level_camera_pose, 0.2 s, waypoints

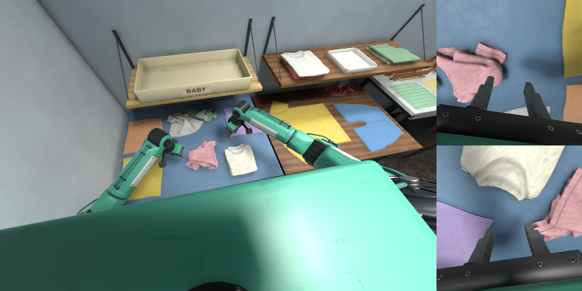R 82 720 497, -13 99 3, -69 -7 -72, 50. L -219 705 351, 9 98 15, -97 5 26, 50. Base. Camera 846, 0 87 50, 100 0 0
R521680374487599503431493428050 L445676338509598515403505526050 B500500500

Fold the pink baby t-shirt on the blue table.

R511684373483598504450495414050 L448683335512597519408504540050 B500499500
